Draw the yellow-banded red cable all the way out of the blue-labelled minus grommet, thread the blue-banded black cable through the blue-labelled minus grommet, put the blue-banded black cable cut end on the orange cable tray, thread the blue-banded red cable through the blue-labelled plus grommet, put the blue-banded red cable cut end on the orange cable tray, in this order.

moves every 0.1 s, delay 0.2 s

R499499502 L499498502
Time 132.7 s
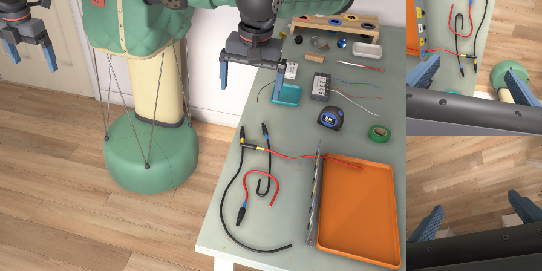C544 R385634455500600500594500466110e274594514 L523626414500600500406500534110e592608513

hold
L499499501
R500498501 L499500501500499500500
L499502502500498500500
L499503502500497500500
L498504501500496500500
L498506501500495501500
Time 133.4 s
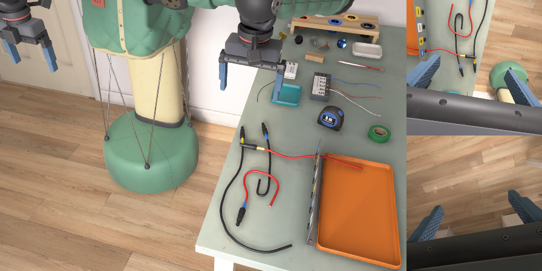C544 R385634455500600500594500466110e275594514 L523627414500600500405500533110e592609513

L498508502500495501500
L498509502500494501500e498505495
L498510501500493501500e498505495
L498511502500492501500e499505497
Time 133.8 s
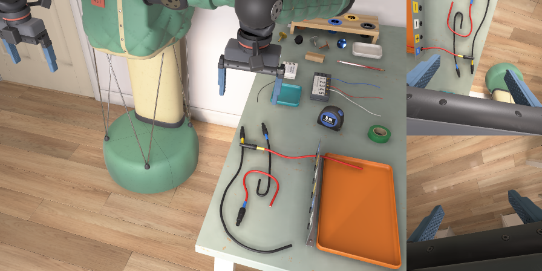C544 R385634455500600500594500466110e275594514 L523631414499600501403499526110e593611513

L498511502500492500500e499504497
L498513503501491500500e499504497
L498514503501490501500e499505497
L499514503501489501500
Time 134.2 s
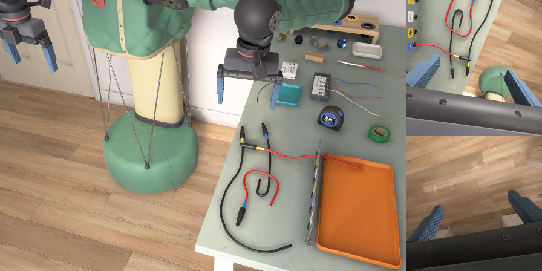C544 R385634455500600500594500466110e275594514 L522636414498600501401498514110e593615513

L500515503500489501500
L500515504500489501500
L500516505501488501500
L501516505501487501500
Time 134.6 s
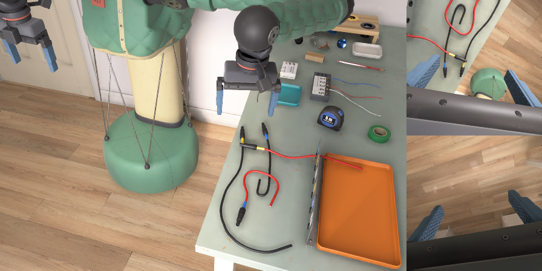C544 R385634455500600500594500466110e275594514 L522644415496600502400497496110e594618515

L501516505501486501500
L502516506501486500500
L503515506501486500500
L504515507500485501500
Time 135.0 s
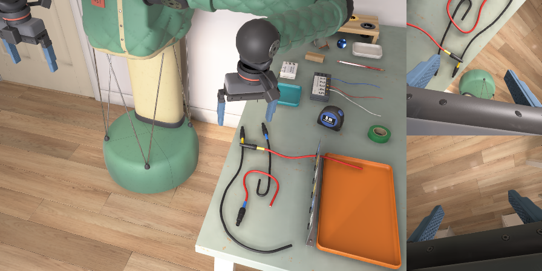C544 R385634455500600500594500466110e275594514 L523652416495600503403496476110e596622517

L504515507500486501500
L505515507501486500500
L505514507501485499500e502502504
Re503501497 L505513508501485499500e503497506
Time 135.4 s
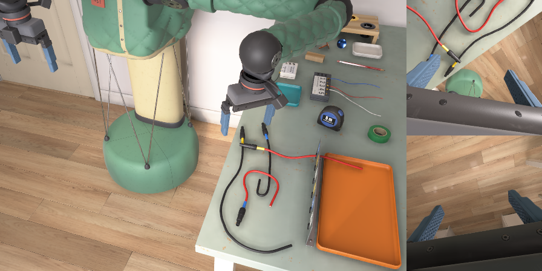C544 R385634455500600500594500466110e275594514 L525660419494600502411496455110e597627521

Re503501497 L506512509501485500500e503496507
L508515510501483500500e503499508
Re504502497 L510516511501480499500e504499511
L511514511500480499500e505499511
